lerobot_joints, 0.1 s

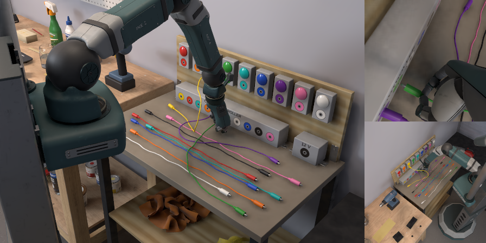R joints -26 68 85 19 112, 574 284 878, 6 65 -76, 14 -76 -64, 0, tips 17 37 107, 19 53 108, 7 45 62. Torso joints 824. Base. Camera -62 -852 1656, 35 79 -51, 91 -41 -1
{"j1.pos": -26.5, "j2.pos": 67.6, "j3.pos": 84.7, "j4.pos": 19.2, "j5.pos": 112.3, "grip.pos": 0, "thumb_x.pos": 16.9, "thumb_y.pos": 37.2, "thumb_z.pos": 106.6, "index_x.pos": 18.9, "index_y.pos": 52.7, "index_z.pos": 108.3, "middle_x.pos": 6.6, "middle_y.pos": 45.4, "middle_z.pos": 62.3, "t1.pos": 824.4, "forward.pos": 0.0, "left.pos": 0.0, "turn_left.pos": 0.0}

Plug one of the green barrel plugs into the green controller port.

{"j1.pos": -26.7, "j2.pos": 67.5, "j3.pos": 85.2, "j4.pos": 18.0, "j5.pos": 116.1, "grip.pos": 0, "thumb_x.pos": 18.6, "thumb_y.pos": 42.6, "thumb_z.pos": 104.1, "index_x.pos": 19.9, "index_y.pos": 47.4, "index_z.pos": 105.1, "middle_x.pos": 6.6, "middle_y.pos": 45.5, "middle_z.pos": 62.2, "t1.pos": 824.4, "forward.pos": 0.0, "left.pos": 0.0, "turn_left.pos": 0.0}
